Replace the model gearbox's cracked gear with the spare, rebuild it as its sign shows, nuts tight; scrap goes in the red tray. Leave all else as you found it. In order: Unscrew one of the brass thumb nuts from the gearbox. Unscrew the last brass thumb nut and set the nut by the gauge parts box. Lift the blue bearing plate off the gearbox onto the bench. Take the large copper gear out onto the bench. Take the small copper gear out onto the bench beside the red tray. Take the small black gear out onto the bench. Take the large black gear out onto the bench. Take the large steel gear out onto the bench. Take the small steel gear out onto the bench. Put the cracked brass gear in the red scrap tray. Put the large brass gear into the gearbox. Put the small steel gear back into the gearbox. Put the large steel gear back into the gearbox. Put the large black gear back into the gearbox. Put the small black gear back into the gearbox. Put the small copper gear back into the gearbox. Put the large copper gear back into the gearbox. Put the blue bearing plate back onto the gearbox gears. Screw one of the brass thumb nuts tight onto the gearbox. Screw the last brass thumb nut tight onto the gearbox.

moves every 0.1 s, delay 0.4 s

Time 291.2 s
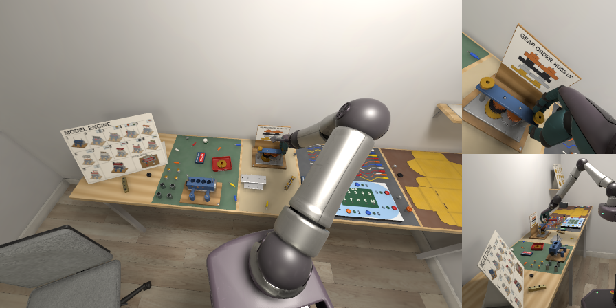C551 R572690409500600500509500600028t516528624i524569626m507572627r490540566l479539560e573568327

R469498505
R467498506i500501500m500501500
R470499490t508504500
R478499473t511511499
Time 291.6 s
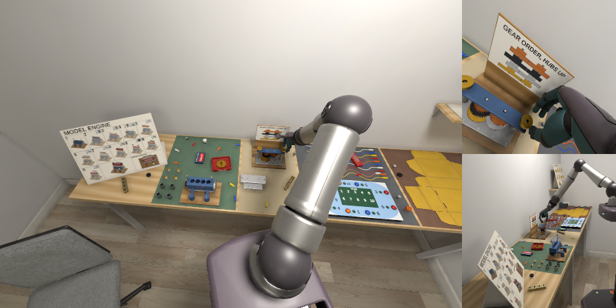C551 R576690414500600500509500600024t513527624i524565625m506565625r490540566l479539560e566570332

R502498474
R523496486t500502500
R536498491t498499500
R540500492
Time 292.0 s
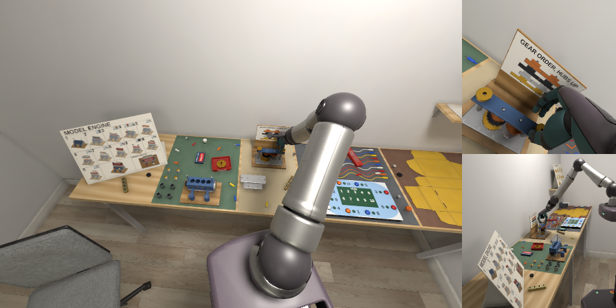C551 R566690414500600500509500600027t514524625i524566625m506566625r490540566l479539560e563569334

R529501509m499493498
R513501527e462508530
R488499526t499500500i498493499m500499500
R473498511i500498499m500501500
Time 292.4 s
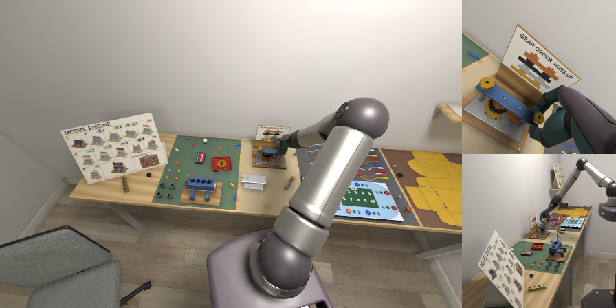C551 R572690409500600500508500600027t516528624i525569626m507571626r490540566l479539560e572568327

R478497493i500500499
R487497485t506502500i500501500
R494498488t509504500
Rt507505500
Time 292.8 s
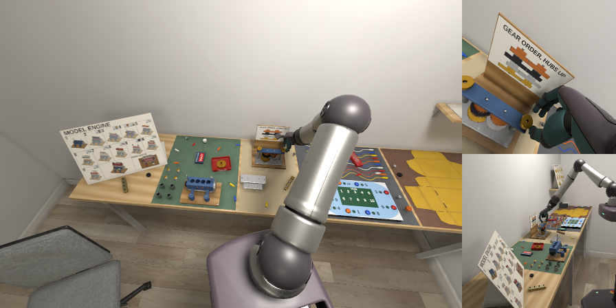C551 R575690415500600500509500600025t513526624i523566625m506566625r490540566l479539560e566570333

hold
Rt499500500
hold
hold
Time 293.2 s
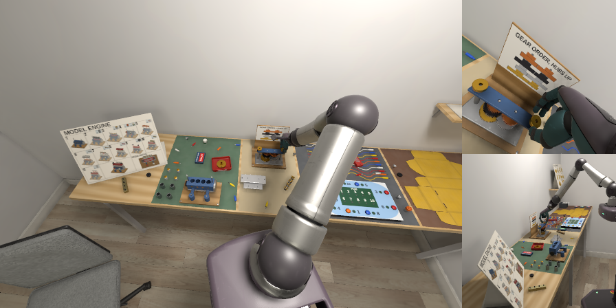C551 R571690412500600500509500600025t516527624i523566625m506566625r490540566l479539560e568568331

hold
hold
R500500498
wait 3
R489500492
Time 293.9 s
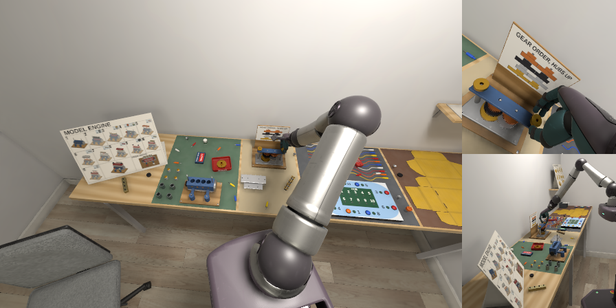C551 R571690411500600500509500600024t516528624i523566625m506566625r490540566l479539560e569568330

R482500488
R491500491
R508500496
R525500492m501493499
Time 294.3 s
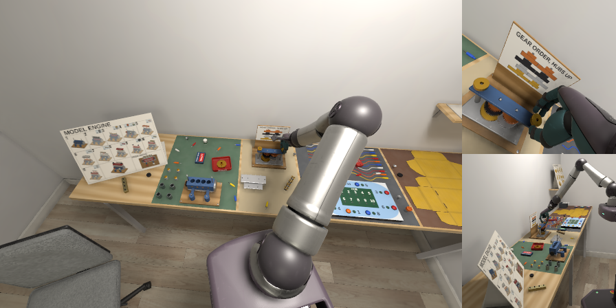C551 R571690411500600500509500600024t516528624i523566625m506566625r490540566l479539560e569568330

R534500489m500491498
R528501506i500499500m500491498
R515501526i499493499
R492499525i499492499m500501500
